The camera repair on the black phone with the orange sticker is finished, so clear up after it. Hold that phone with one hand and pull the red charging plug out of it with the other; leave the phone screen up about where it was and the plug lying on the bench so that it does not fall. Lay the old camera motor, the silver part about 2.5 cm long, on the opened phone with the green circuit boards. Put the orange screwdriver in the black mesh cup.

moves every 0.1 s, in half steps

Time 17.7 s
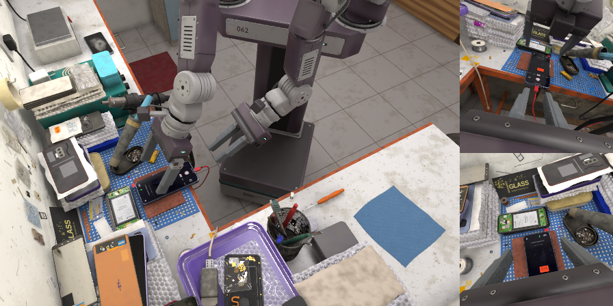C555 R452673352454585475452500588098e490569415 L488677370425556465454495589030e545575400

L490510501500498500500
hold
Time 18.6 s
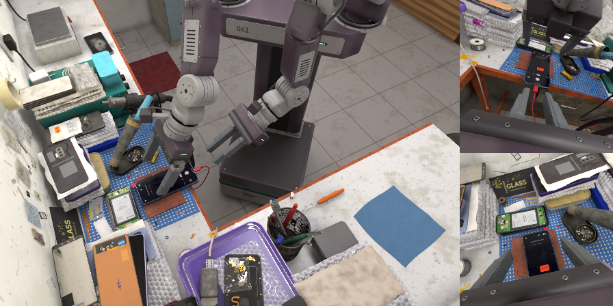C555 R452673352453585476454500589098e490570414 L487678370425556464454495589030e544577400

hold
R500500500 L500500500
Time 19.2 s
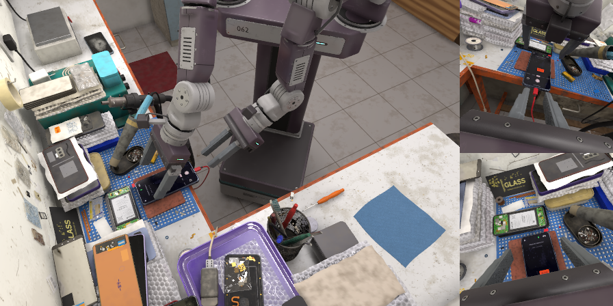C555 R449678351453585476454500589098e489574413 L484681368425556464454495589030e542579401

R483532493 L474518488
R485528494 L478516490
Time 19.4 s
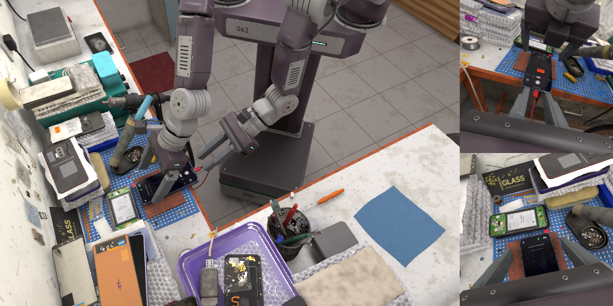C555 R447681350453585476454500589098e488578412 L481683367425556465454495589030e541582401

R487524495 L482514492
R489520496 L483510493
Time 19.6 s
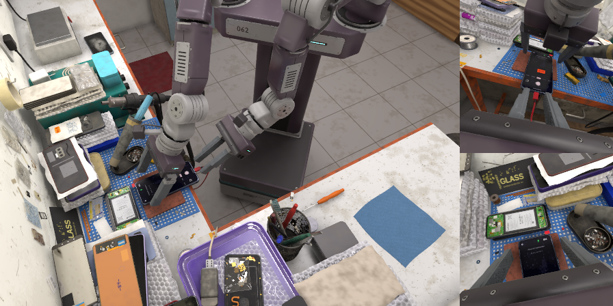C555 R446684349453585476454500589098e487581411 L479685366425556464454495589030e540584401

R490514497 L487508495
R494510499 L492504498
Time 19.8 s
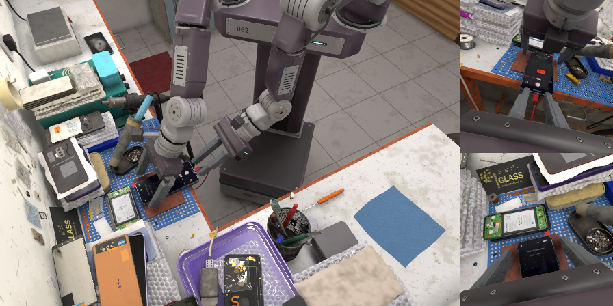C555 R445686349453585476454500589098e486583411 L477686365425556464454495589030e540586401

L497502501
hold
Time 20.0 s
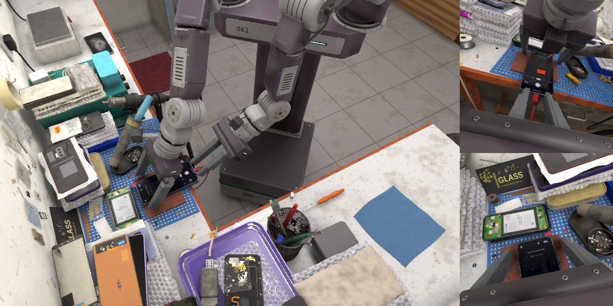C555 R444686349453585476454500589098e486584410 L477686365425556464454495589030e539586401

hold
R502498501 L502498501
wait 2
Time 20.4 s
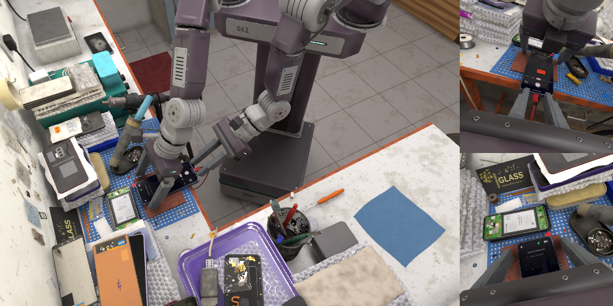C555 R445686348453585476454500589098e486584410 L477686365425556464454495589030e539586401

hold
R503498504
L504498502
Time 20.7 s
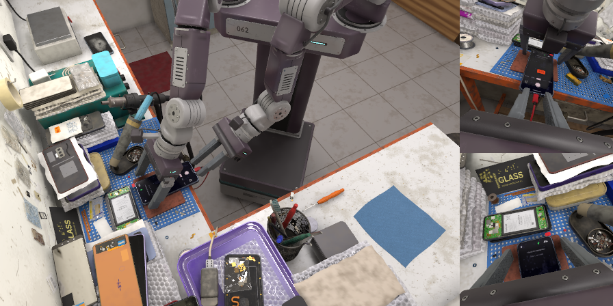C555 R445686349453585476454500589098e486584410 L477686365425556464454495589030e539586401

R504498502
hold
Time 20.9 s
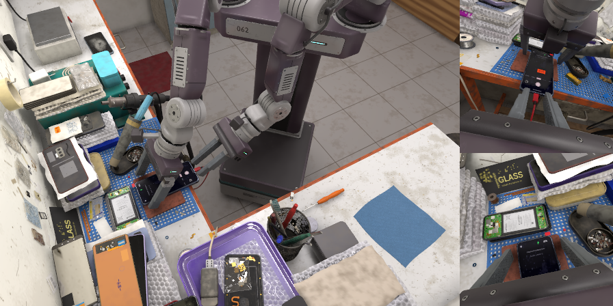C555 R445686349453585476454500589098e486583410 L477686365425556464454495589030e539586401

hold
hold
R501498503500500500472 L501498503500500500470
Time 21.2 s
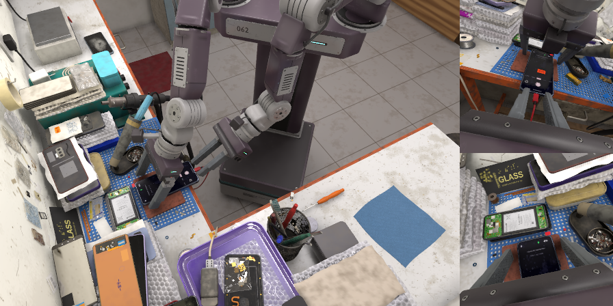C555 R445686349453585476454500589098e486583410 L477686365425556464454495589030e539586401

hold
hold
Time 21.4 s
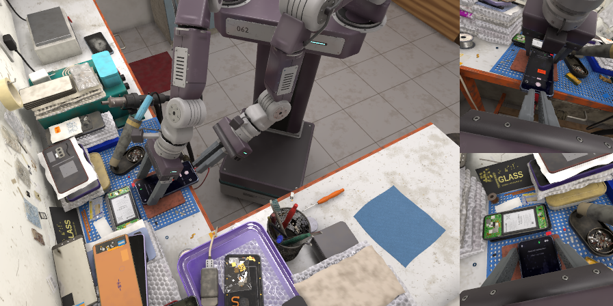C555 R445686349453585476454500589075e486583410 L477686365425556464454495589010e539586401

hold
hold
R502498501500500500493
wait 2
L507498504
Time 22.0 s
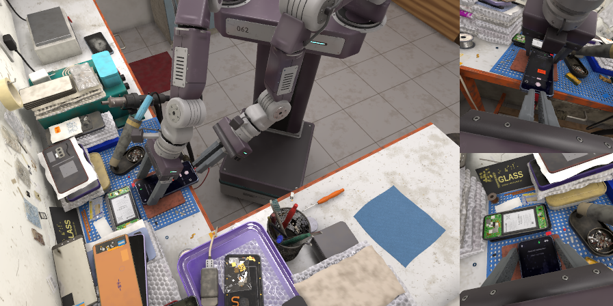C555 R445686349453585476454500589075e486584410 L477686365425556464454495589010e539586401

L516498509
L526498514
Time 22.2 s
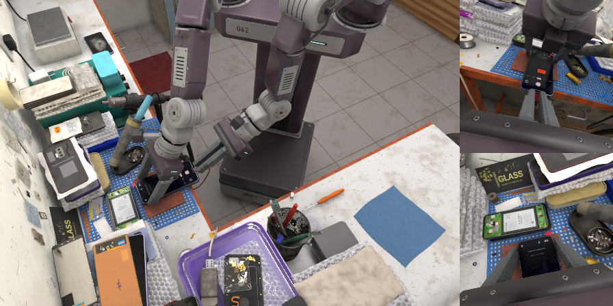C555 R445686349453585476454500589075e486583410 L478686366425556464454495589010e540586401

L530496516
L521498512
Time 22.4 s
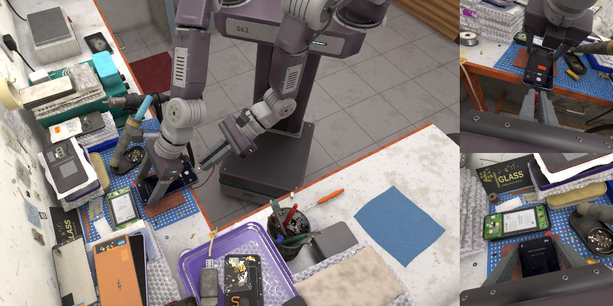C555 R445686349453585476454500589075e486584410 L481686368425556464454495589010e540585401

hold
hold
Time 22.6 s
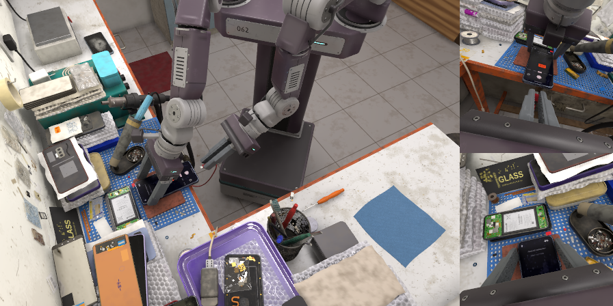C555 R445686349453585476454500589075e486584410 L482686368425556464454495589010e541585400

hold
L502498501
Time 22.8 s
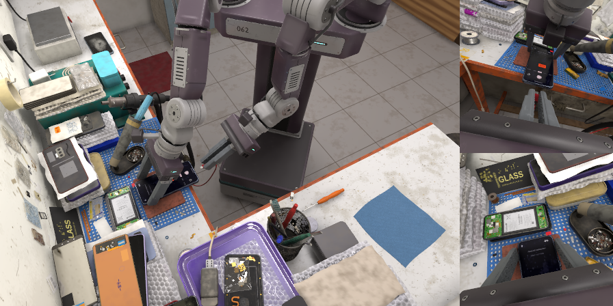C555 R445686349453585476454500589075e486584410 L482686368425556464454495589010e541585400

hold
R501498503500500500517
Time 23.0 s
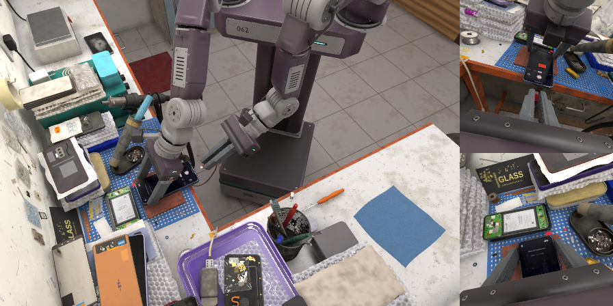C555 R445686349453585476454500589075e486584410 L482686368425556464454495589010e541585400

hold
hold
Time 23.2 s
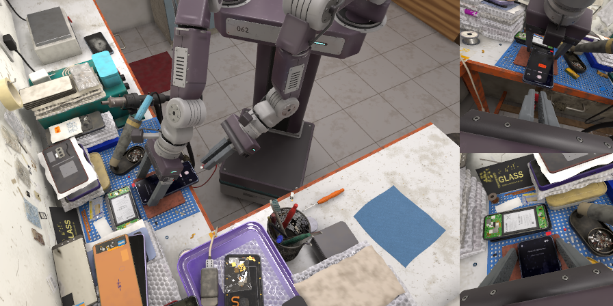C555 R445686349453585476454500589092e486583410 L482686368425556464454495589010e541585400

hold
hold
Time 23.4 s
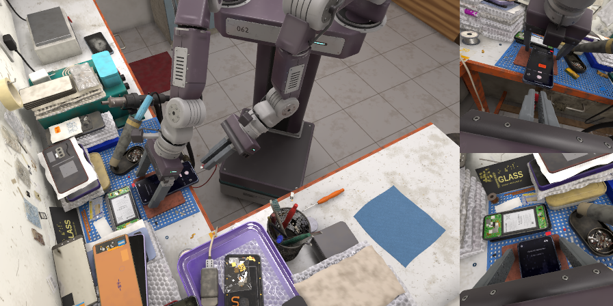C555 R445686349453585476454500589092e486583410 L482686368425556464454495589010e541585400

hold
R504494502
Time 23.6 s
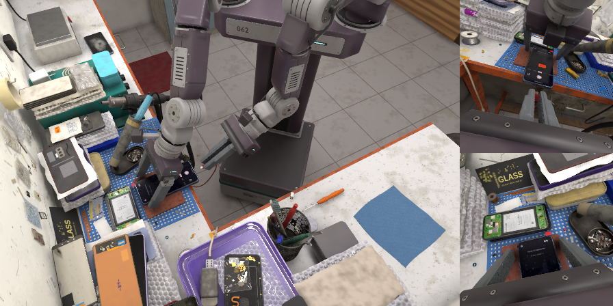C555 R445686349453585476454500589092e486583410 L482686368425556464454495589010e541585400

R511482506
R518466510499500502500 L502496496
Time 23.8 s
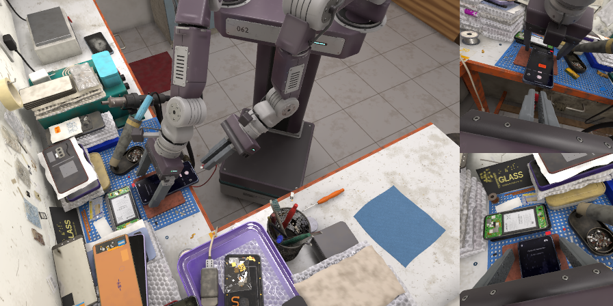C555 R446685349453585476454500589092e486582411 L482686368425556464454495589010e541585400

R525448516498498504500 L507488479
R528434520497494505500 L510478460498498499500
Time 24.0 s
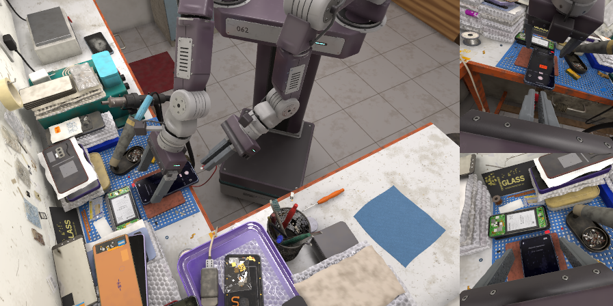C555 R448680350453584474453501588092e488576412 L483685366425556464454495589010e542584399

R524420522497492505500 L509472441499498497500
R518412526496492507500 L504470429499498497500
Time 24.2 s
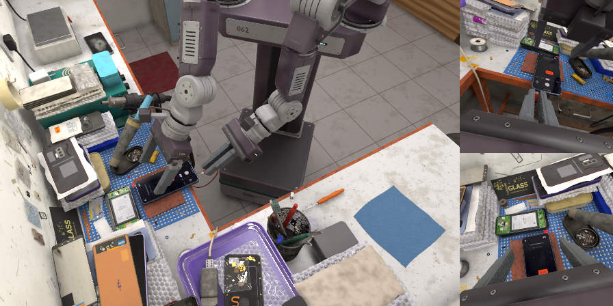C555 R451672352452583472451501587092e490568415 L484682360426556464453495588010e545582398

R514408528498490508500 L486476426497498496500
R514414528498490508500 L467484432497496496500
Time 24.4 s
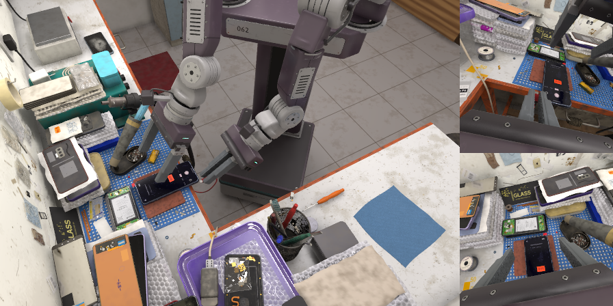C555 R452662355451581469447501585092e491559420 L482680352426557463453496588010e547582396

R511432522497492505500 L449492435
R507454515498496504500 L438496439498496499500
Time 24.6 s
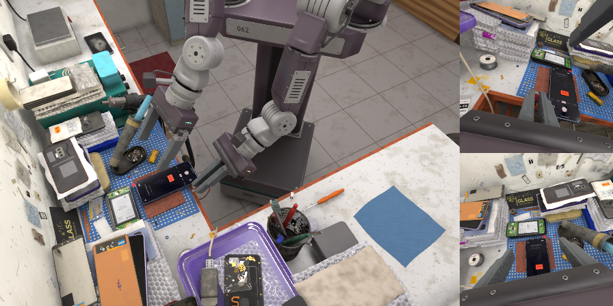C555 R453654358450579466444501583092e493553424 L477679344427558462452497588010e546585396

R502476508 L433500438497496496500
R501492503501500503500 L435504444
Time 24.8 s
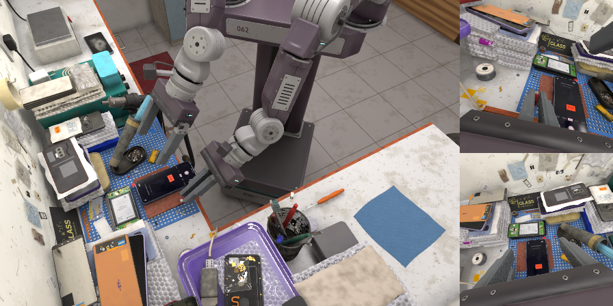C555 R454651358450579465444501583092e493551426 L470679338429558461451498587010e544590396

L443512455498498499500
R502500501500500500500 L455522466498498499500
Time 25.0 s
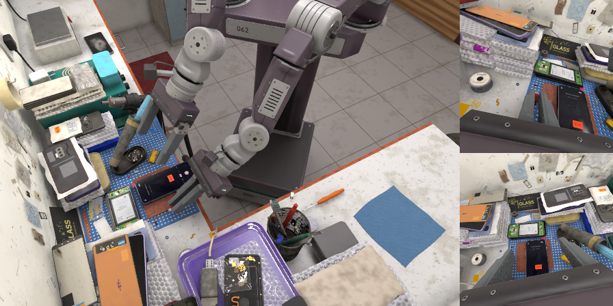C555 R454651358449579465444500583092e493551426 L464681332429559461451499587010e543599396

L469528478
L479528488497496501500
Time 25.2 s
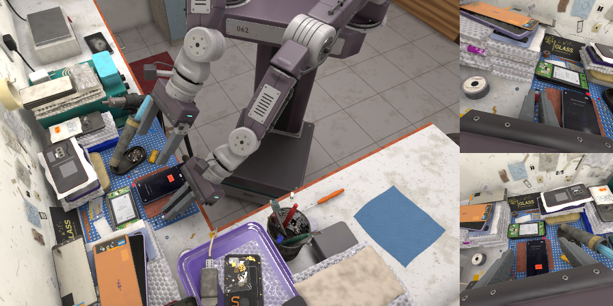C555 R454651358449579465444500583092e493551426 L460684329430560460450499587010e543608397

L490520497
L496512503
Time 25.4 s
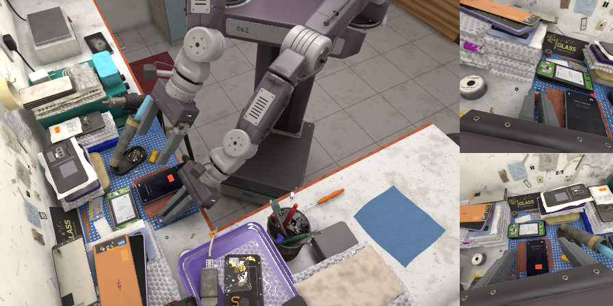C555 R454651358449579465444500583092e493551426 L459686328431559459449500586010e543614399

hold
hold
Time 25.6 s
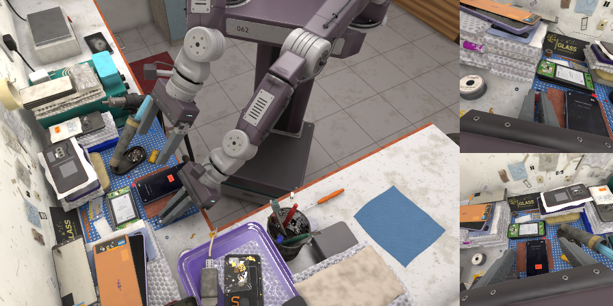C555 R454651358449579465444500583092e493551426 L459687328430559459449500586010e543616399

hold
hold
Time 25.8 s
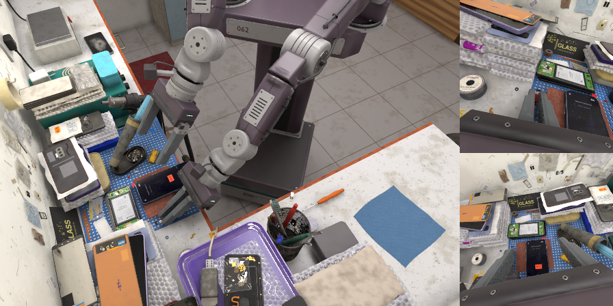C555 R454651358449579465444500583092e493551426 L459687328430559459449500586010e543616399

hold
hold
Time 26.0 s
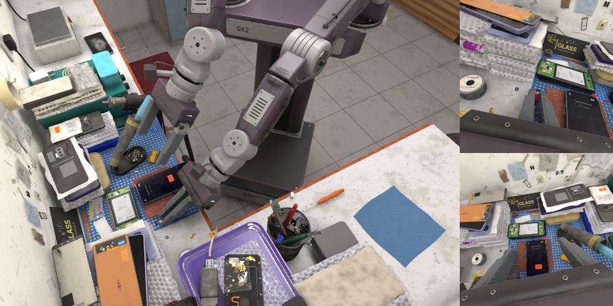C555 R454651358449579465444500583092e493551426 L459687328430559459449500586010e543616399

hold
L502498501500500500500
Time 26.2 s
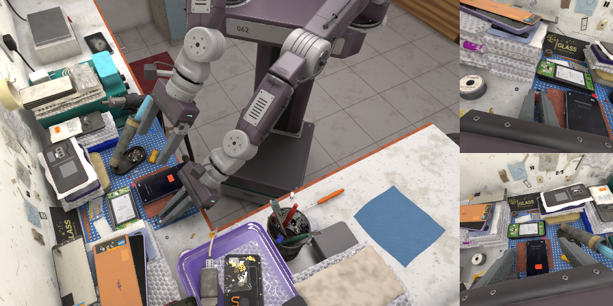C555 R454651358449579465444500583092e493551426 L459687328430559459449500586010e543616399

hold
hold
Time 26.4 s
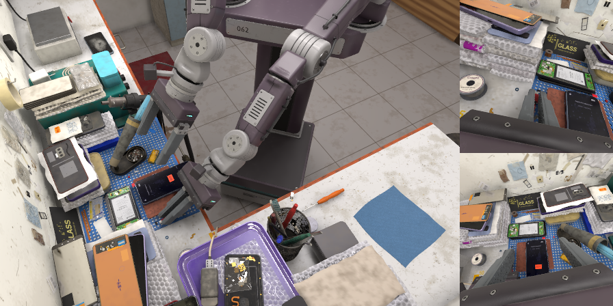C555 R454652358449579465444500583092e493551426 L459687328430559459449500586010e543616399

hold
R501498503500500500460 L503498504500500500510
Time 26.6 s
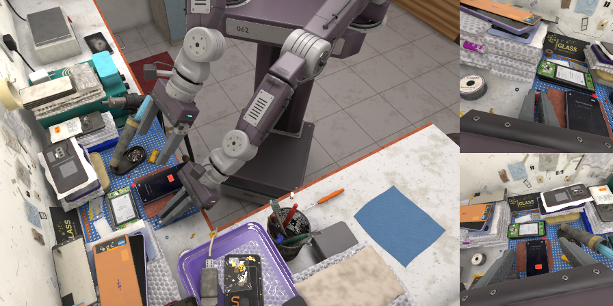C555 R454652358449579465444500583092e493551426 L459687328430559459449500586010e543616399

R501498503500500500460
R502498501500500500460
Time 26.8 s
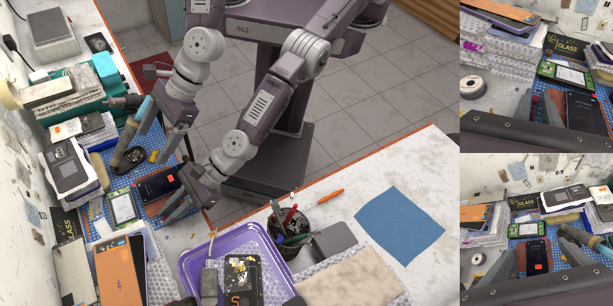C555 R453652358449579465444500583074e493551426 L459687328430559459449500586020e543616399

R502498501500500500460
R504498502500500500467
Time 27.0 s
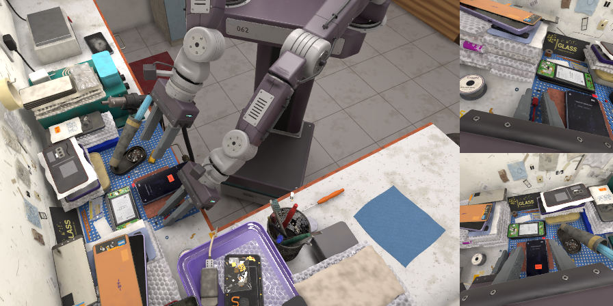C555 R454651358449579465444500583052e493551426 L459687328430559459449500586020e543616399

hold
hold
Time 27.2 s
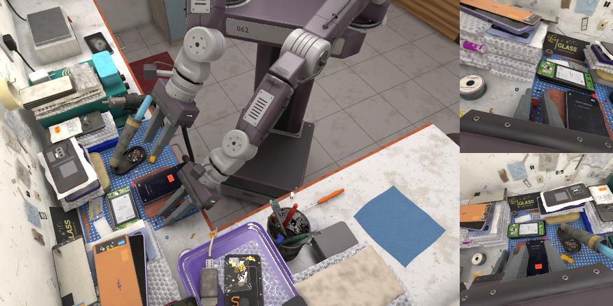C555 R454651358449579465444500583020e493551426 L459687328430559459449500586020e543616399

hold
hold
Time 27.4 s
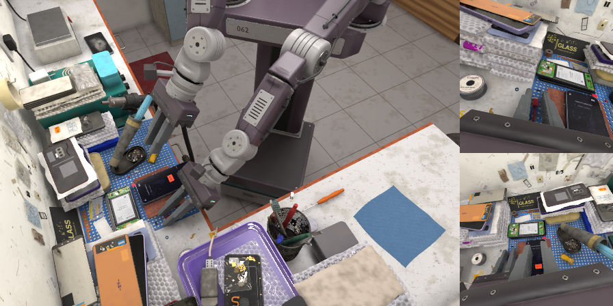C555 R454651358449579465444500583019e493551426 L459687328430559459449500586020e543616399

hold
hold
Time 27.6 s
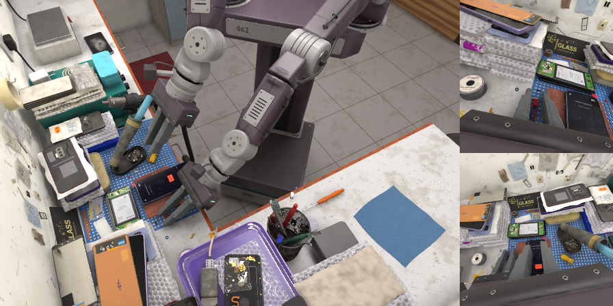C555 R454651358449579465444500583019e493551426 L459687328430559459449500586020e543616399

L503490506
L507478508500502500500
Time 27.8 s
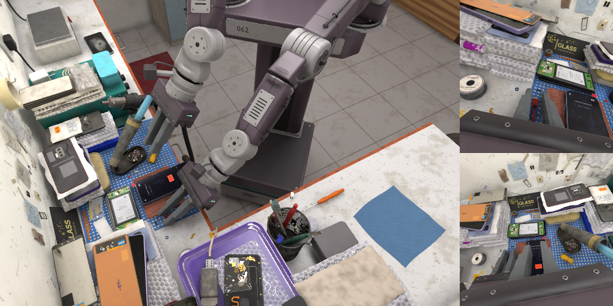C555 R454651358449579465444500583019e493551426 L459686328430559459449500586020e543614399

L516464516
L529452523
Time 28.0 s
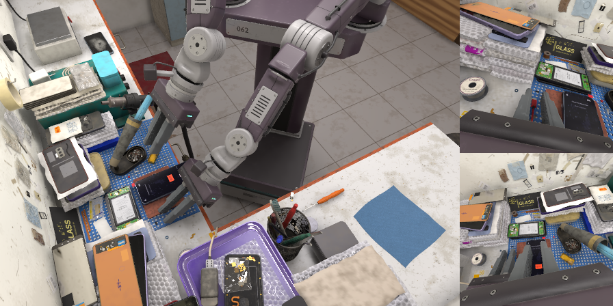C555 R454652358449579465444500583019e493551426 L460683329430559459450500586020e542607398

L545450538
R501498503 L563458555500502500500
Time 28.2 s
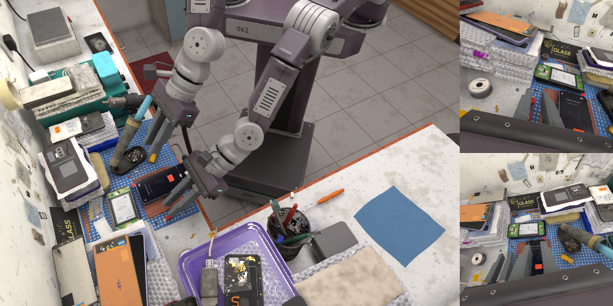C555 R454652358449579465444500583019e493551426 L464678333430558459449500586020e542595397

L580464567
L593466572
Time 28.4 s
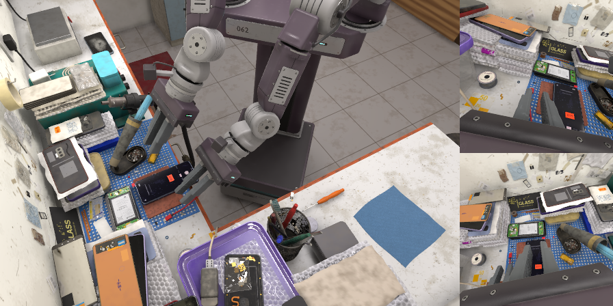C555 R453652358449579465444500583019e493551426 L473674339430558459450500586020e545583397

R507500499499498502500 L602470572
R532510492496494503500 L608476566502504501500
